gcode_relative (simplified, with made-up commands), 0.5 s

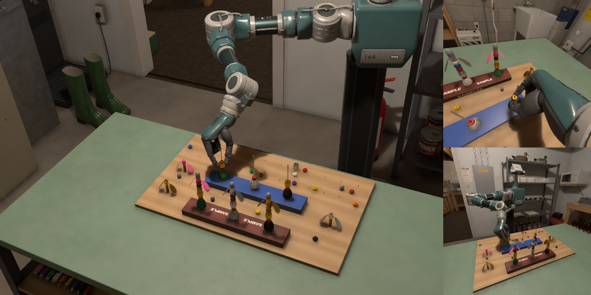R 532 -461 95, 41 18 -89, 42 -91 0, 5, tips 15 32 124, 16 58 125, 7 45 63, -10 43 56, -22 41 51. Base. Camera 1659 -247 1054, -77 -14 -62, -13 99 -6

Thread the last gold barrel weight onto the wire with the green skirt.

G91 G1 X-7.1 Y-2.1 Z0.2 A0.0 B0.0 C0.0 S12.4
M100 (thumb) 0.2 -10.4 1.2
M100 (index) -1.1 12.0 1.4
M100 (middle) 0.0 -0.6 1.4
M100 (ring) 0.1 -1.1 2.1
